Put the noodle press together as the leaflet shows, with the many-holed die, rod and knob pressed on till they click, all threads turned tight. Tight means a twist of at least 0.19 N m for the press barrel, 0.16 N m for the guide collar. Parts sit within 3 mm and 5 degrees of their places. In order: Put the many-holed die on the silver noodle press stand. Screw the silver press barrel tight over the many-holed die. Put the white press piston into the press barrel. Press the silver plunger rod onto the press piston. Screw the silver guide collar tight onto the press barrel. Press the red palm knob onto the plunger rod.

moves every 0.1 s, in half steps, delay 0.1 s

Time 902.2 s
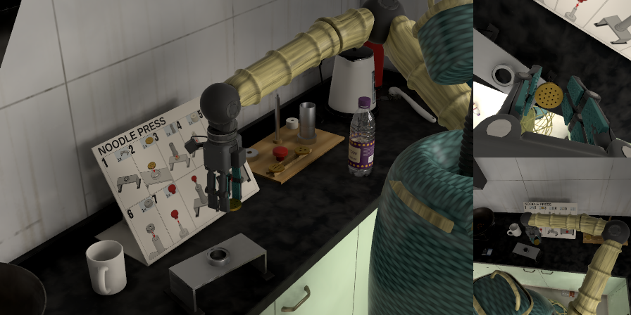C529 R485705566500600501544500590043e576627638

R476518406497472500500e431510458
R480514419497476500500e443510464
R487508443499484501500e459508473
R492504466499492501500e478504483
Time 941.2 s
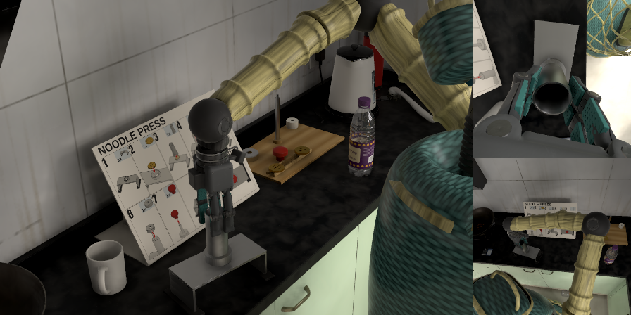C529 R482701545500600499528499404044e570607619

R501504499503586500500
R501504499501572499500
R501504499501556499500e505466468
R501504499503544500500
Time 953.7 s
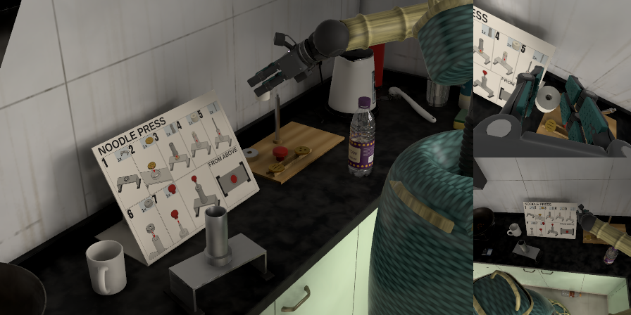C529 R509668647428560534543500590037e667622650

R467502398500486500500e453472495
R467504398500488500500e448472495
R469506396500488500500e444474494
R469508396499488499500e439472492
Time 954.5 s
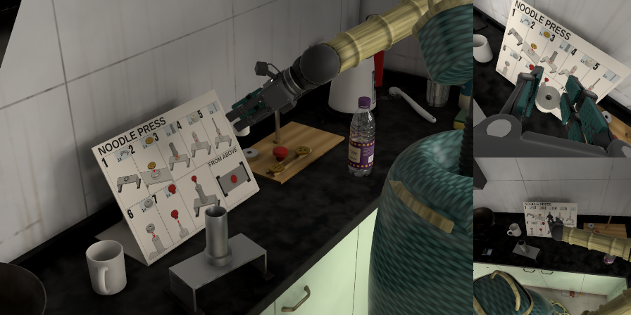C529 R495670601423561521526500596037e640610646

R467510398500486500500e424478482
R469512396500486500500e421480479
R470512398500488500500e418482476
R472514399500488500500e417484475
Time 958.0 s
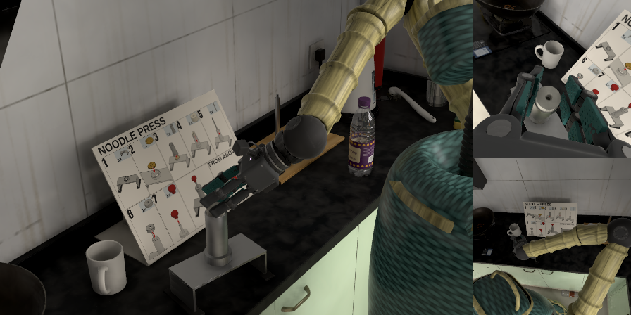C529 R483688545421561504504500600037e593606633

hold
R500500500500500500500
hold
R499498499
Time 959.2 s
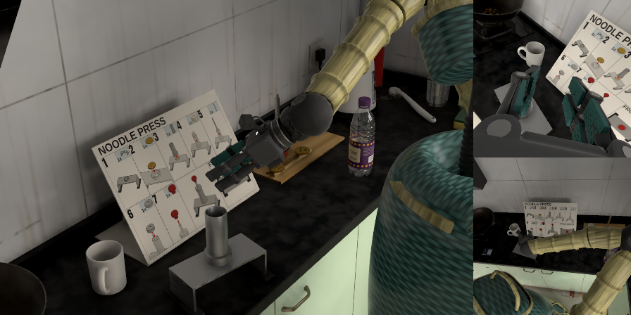C529 R488679563421560514518501598047e613603638

R530510605501522499500e566518528
R530512605501524499500e560520525
R530514605501524499500e558522525
R530516605501522499500e556522523
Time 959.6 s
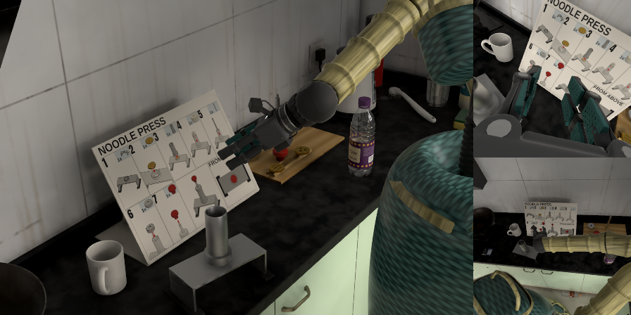C529 R494681587425561527534501594044e627608644

R530518605500522500500e555524519
R528518604500524500500e552526519
R528518604501524499500e548526518
R528516604501522499497e546526516
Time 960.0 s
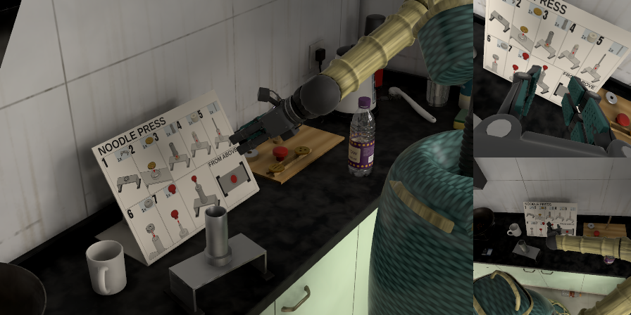C529 R501685610431561539550501587044e639614649

R528518604500522500500e545526515
R530520602500524500500e538526513
R528520604501524499500e537524512
R528520604501522499500e534526512
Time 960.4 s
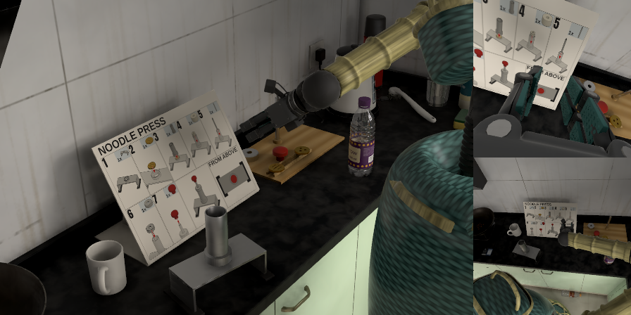C529 R507689633439561550564501577041e649620652

R530520602500522500500e532526510
R528520604500524500500e527526510
R528520604501524499500e523524509
R528520604501522499500e518522507
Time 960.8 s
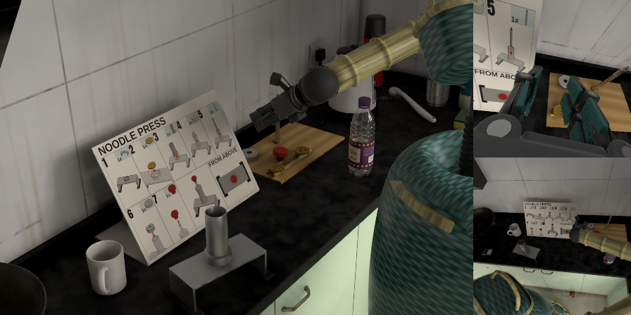C529 R514694657448562559576501565041e656626654

R528520601500522500500e517522509
R530520602500522500500e514522509
R528520604501522499500e510520507
R527518602501522499500e504518507
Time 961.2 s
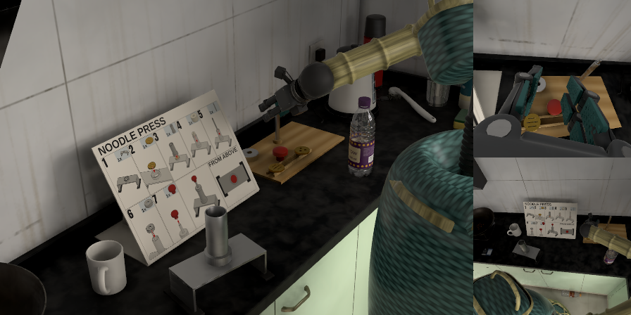C529 R521699680459562567585501552041e659631656

R526514592500522500500e501516507
R523510581500518500500e500512506
R516506557500512500500e497508503
R508500534500508500500e496504501
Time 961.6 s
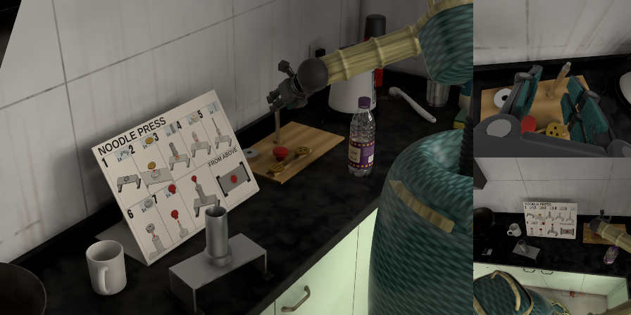C529 R526702700469563571592501539041e660634657

R503498514
hold
hold
hold
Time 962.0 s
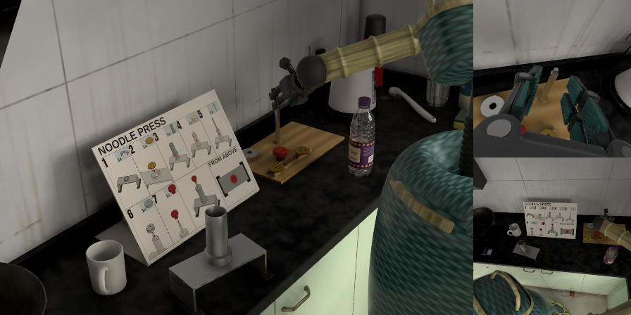C529 R527702703471563572593501537041e660634657

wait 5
R497504503
R496510510501502499500
R491520523
R488526531
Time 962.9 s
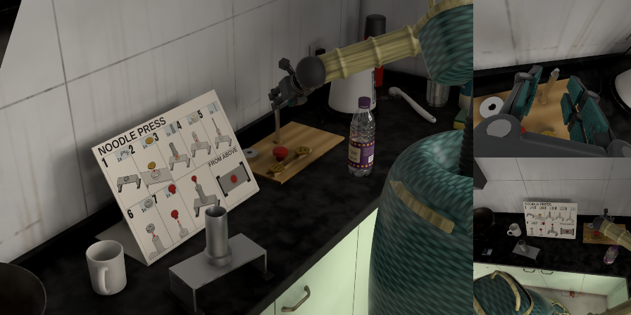C529 R526703704472563573593500536041e657635658

R488526531
R488522525e487518510
R490516518
R494512514
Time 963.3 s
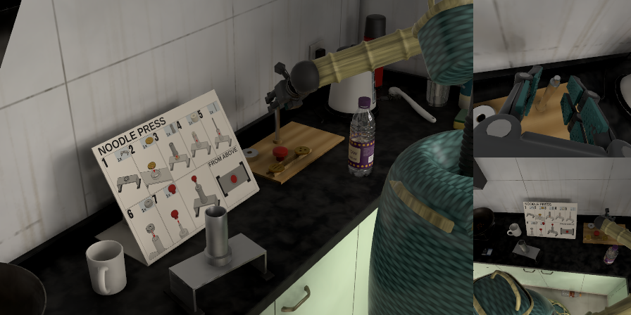C529 R524709711472563573593500536041e654638660

hold
hold
R500498497500500500460
R499500499500500500460
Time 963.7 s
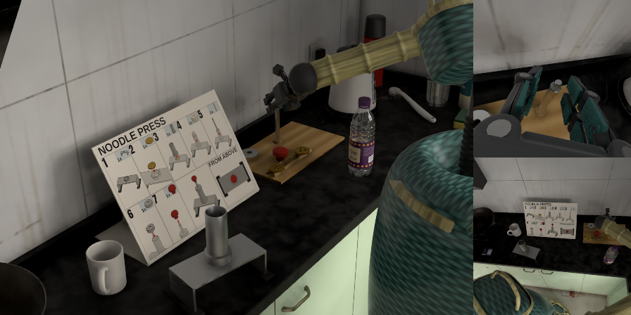C529 R523710712472563573593500536041e654638660

R499500499500500500460
hold
hold
hold
hold
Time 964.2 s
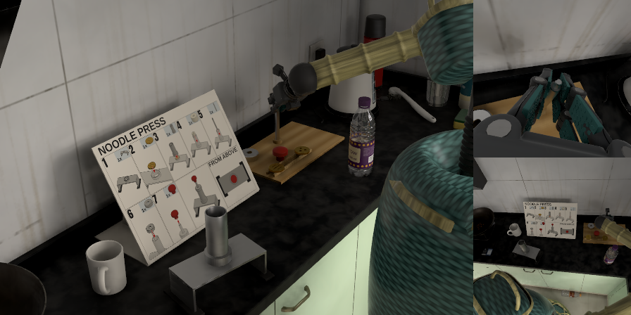C529 R523710712472563573593500536013e654638660

hold
R500488500
R500472500
R499450499e509482492
R499432493501498501500e511478489
R495430477500492500500e517474486
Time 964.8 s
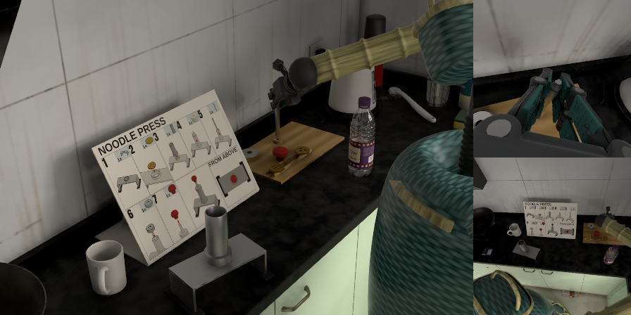C529 R523703712472563573593500536013e655635658

R489432455500488500500e519472485
R481438432500484500500e516472485
R478442418501482499500e512468483
R476448409501482499500e507470485
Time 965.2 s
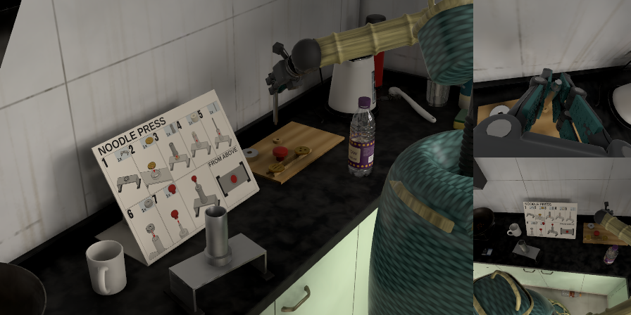C529 R520689701464563569589500546013e659628655

R474452405500480500500e506474486
R474458402500480500500e503474486
R476460403500480500500e499476487
R474462402500480500500
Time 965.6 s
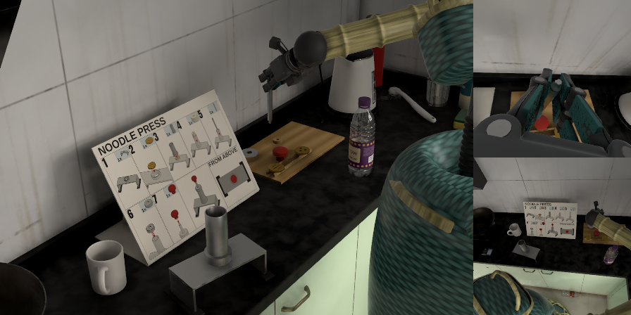C529 R515679680455562564581499558013e659623652

R473462401499480501500
R474464402497482500500e489474486
R476466401499482499500e485476487
R474468399500480500500e483472486
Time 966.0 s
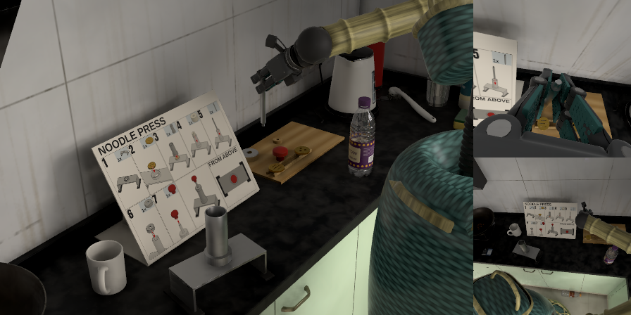C529 R510670658446563556572500569013e657616648

R474468399500480500500e480470486
R474470399500480500500e478472486
R472472399500480500500e476472484
R473472398500480500500e472472483
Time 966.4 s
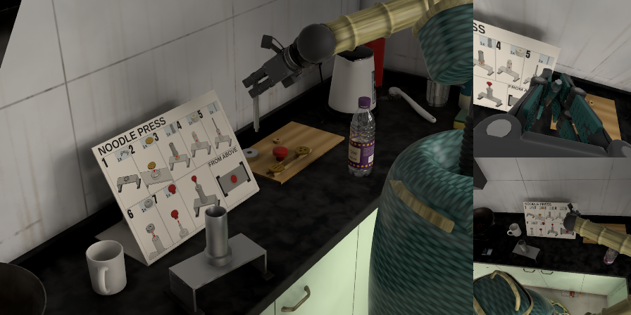C529 R505664636439562548561499579013e652610645

R473470398500480500500e471470481
R474474399499480501500e469472483
R474476399499480501500e466472483
R475476396500480500500e462472481
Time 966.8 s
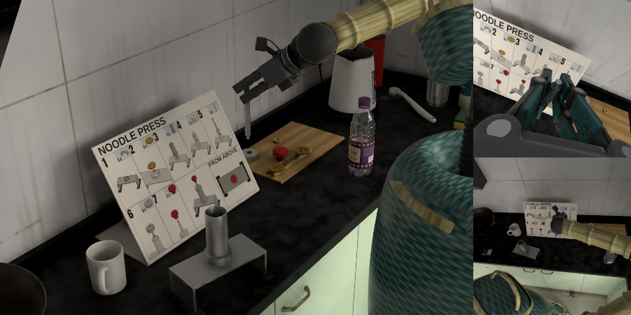C529 R499658614432562539549500587013e645603640

R473476395500480500500e459472478
R473478398500480500500e458474477
R473480398499480499500e455474477
R475480396499480501500e454476475
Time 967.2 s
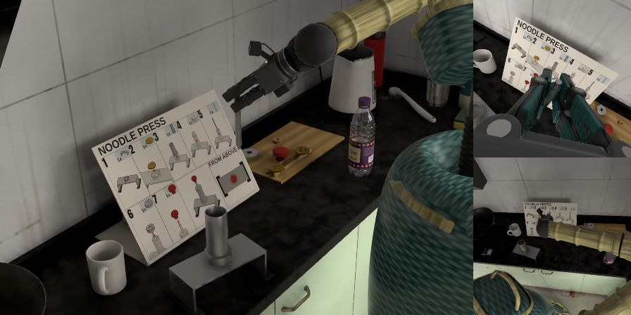C529 R494653591427563528536499593013e635596635

R473482398499480501500e454476475
R475484396500480500500e449478474
R475486396500480500500e445480472
R473490395500480500500e444480471
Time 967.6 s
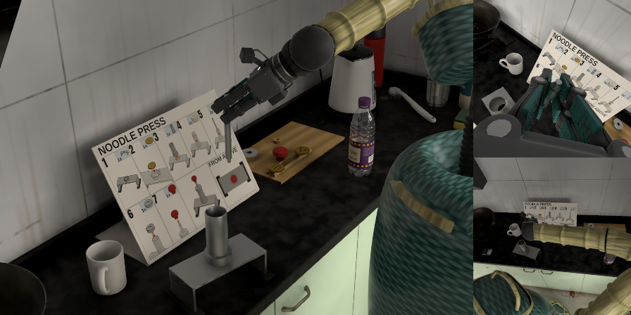C529 R488650568424563517522499598013e624591629

R474496399499482501500e442482470
R477502408499482501500e444488474
R480508422500484500500e451494478
R487512446500488500500e463498485
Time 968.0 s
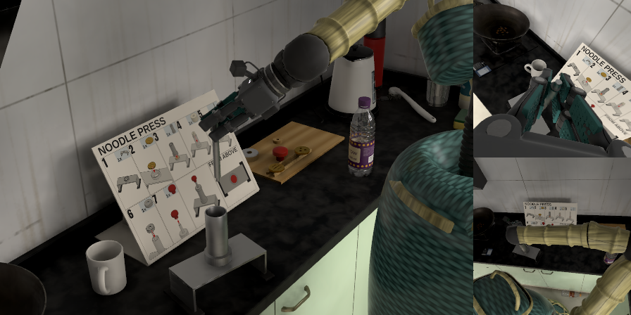C529 R483649547422563507508499600013e612587622

R492512469
R499506487499496501500
hold
hold
